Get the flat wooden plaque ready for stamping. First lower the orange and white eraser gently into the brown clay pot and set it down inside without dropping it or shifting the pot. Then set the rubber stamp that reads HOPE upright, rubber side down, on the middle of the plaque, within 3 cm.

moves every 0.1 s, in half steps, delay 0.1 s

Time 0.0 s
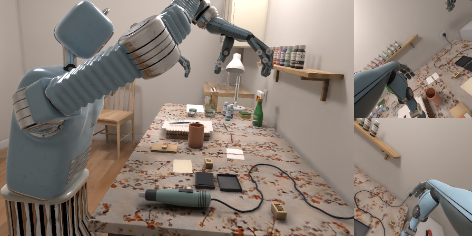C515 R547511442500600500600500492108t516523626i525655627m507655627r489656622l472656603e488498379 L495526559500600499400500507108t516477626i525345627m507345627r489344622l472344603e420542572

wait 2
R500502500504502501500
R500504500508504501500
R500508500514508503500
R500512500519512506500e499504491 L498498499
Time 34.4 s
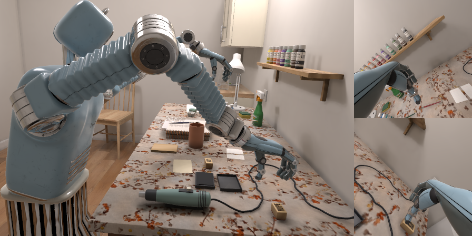C515 R575587430508600501599492513054t516554628i525624627m507624627r489625623l472628607e489497387 L552531573500600500401500490047t516442628i525379627m507380627r489379622l473376606e452525565

R519538458501518498500e517560462
R508534480501510498500e514548476
R506522491500506500500e508530486
R501504498
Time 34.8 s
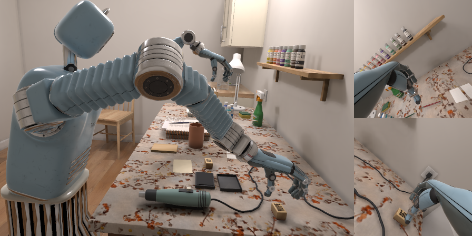C515 R580595422508600501600492501054t516554628i525624627m507624627r489625623l472628607e492508379 L552531574500600500401500490047t516442628i525379627m507380627r489379622l473376606e452525565

hold
hold
hold
R500500500
hold
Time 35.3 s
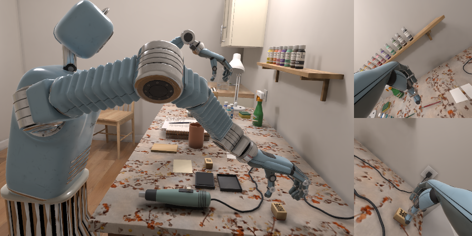C515 R579595422508600501600492500054t516554628i525624627m507624627r489625623l472628607e493510378 L552531574500600500401500490047t516442628i525379627m507380627r489379622l473376606e452525565

R500502500
R498506499
R498516499499500497500
R498528499
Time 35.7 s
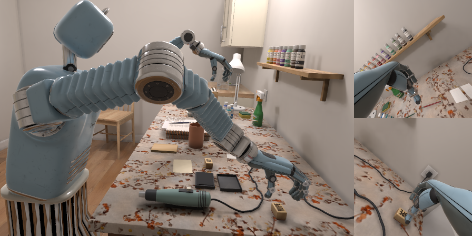C515 R579596422508600501600492501054t516554628i525624627m507624627r489625623l472628607e493511378 L552531574500600500401500490047t516442628i525379627m507380627r489379622l473376606e452525565

R500536500
R500538500
R498534499
R498528499e507520505
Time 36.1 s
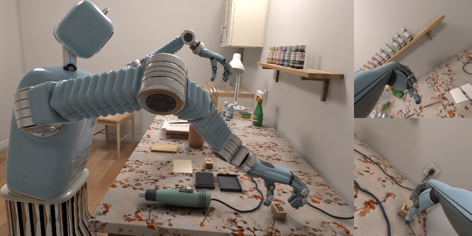C515 R580603422509600500600491500054t516554628i525624627m507624627r489625623l472628607e495517378 L552531574500600500401500490047t516442628i525379627m507380627r489379622l473376606e452525565

R500522500e504512506
R500514500
hold
R498500499
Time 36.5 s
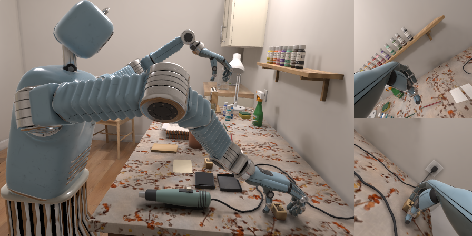C515 R580609422509600500600491501054t516554628i525624627m507624627r489625623l472628607e496520378 L552531574500600500401500490047t516442628i525379627m507380627r489379622l473376606e452525565

R498500499
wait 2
Rt500505499i500495500m500495500r500495500l500496500
hold
Rt500505500i500495500m500495500r500495500l500496500
